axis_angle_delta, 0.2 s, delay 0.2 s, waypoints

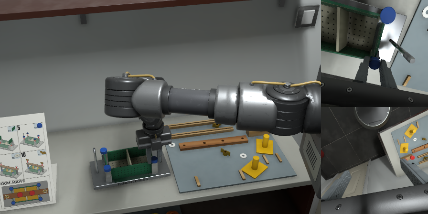R 381 -62 451, 0 0 -100, 0 100 0, 110. L 343 571 79, 1 0 -100, 26 -97 0, 23. Base. Camera -712 527 1066, 81 2 -59, 1 -100 -1

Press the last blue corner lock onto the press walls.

right position: 0.0 0.0 0.0
left position: 0.0 0.0 0.0; rotation: 0.26 0.38 0.89 0.9; gripper: 3.4
base: 0.0 0.0 0.0
